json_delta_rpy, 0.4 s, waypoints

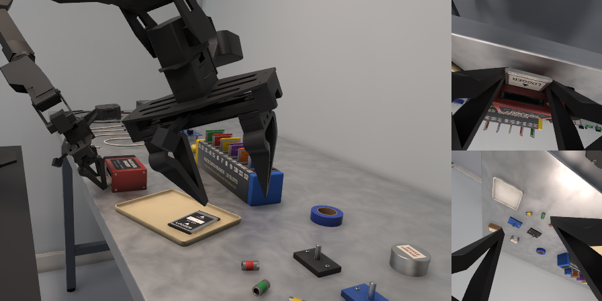R 352 -366 184, 43 -5 -90, -62 71 -34, 66. L 322 159 22, 50 -2 -86, 4 100 -1, 53. Camera 158 -710 326, 45 85 -25, 89 -45 6

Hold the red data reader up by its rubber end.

{"right": {"position": {"x": 0.2, "y": -0.1, "z": 0.1}, "rotation": {"roll": 0.1, "pitch": 0.0, "yaw": 0.0}}, "left": {"position": {"x": -2.9, "y": -2.8, "z": 1.0}, "rotation": {"roll": -0.3, "pitch": 0.0, "yaw": -0.6}, "grip": 1.00}}
